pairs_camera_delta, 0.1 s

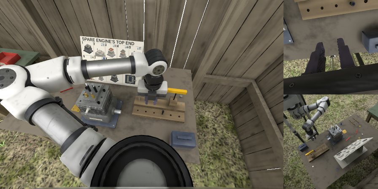R 41 33 564, 0 59 81, 100 7 -4, 26. Base. Head 0 54. Camera 694, 0 -59 -81

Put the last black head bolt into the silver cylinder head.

position x=+49 y=+11 z=+42 rotation rx=+0.0 ry=+2.6 rz=+3.6 | base forward=+0 left=+0 turn_left=+0.0
